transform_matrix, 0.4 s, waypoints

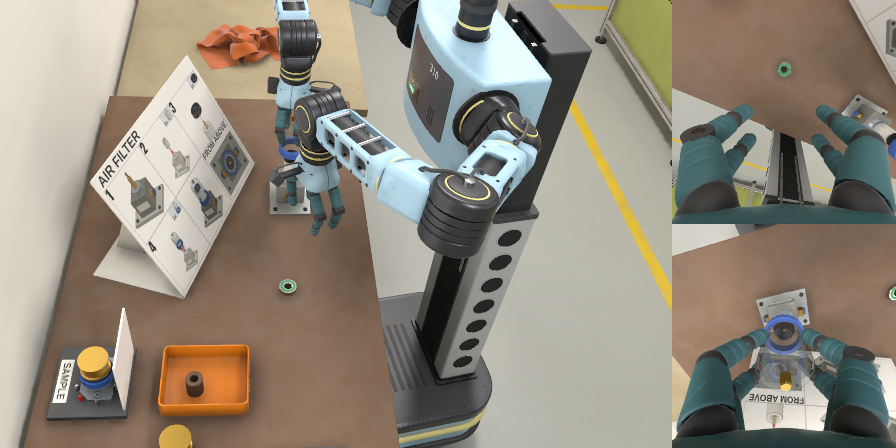R 354 -95 188, 0 0 -100, 38 92 0, 33, tips 19 -24 130, 19 25 130, -19 24 130, -19 -23 130. L 370 155 205, 0 0 -100, 27 -96 0, 65, tips 19 41 131, 19 -40 131, -19 -40 131, -19 40 131. Base. Camera 629 1024 1109, -23 -66 -72, -96 25 8
right matrix: -0.924 0.382 -0.002 0.354 0.382 0.924 0.002 -0.095 0.003 0.001 -1.000 0.188; gripper: 0.033; thumb: 0.019 -0.024 0.130; index: 0.019 0.025 0.130; middle: -0.019 0.024 0.130; ring: -0.019 -0.023 0.130
left matrix: 0.962 0.274 -0.001 0.370 0.274 -0.962 -0.002 0.155 -0.002 0.001 -1.000 0.205; gripper: 0.065; thumb: 0.019 0.041 0.131; index: 0.019 -0.040 0.131; middle: -0.019 -0.040 0.131; ring: -0.019 0.040 0.131
base: 0.000 0.000 0.000

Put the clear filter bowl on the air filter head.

right matrix: -0.934 0.357 -0.003 0.354 0.357 0.934 0.002 -0.096 0.004 0.000 -1.000 0.155; gripper: 0.018; thumb: 0.018 -0.002 0.121; index: 0.020 -0.010 0.113; middle: -0.019 -0.009 0.114; ring: -0.019 0.009 0.114
left matrix: 0.962 0.274 -0.001 0.370 0.274 -0.962 -0.001 0.155 -0.002 0.001 -1.000 0.205; index: 0.019 -0.041 0.131; middle: -0.019 -0.041 0.131; ring: -0.019 0.041 0.131
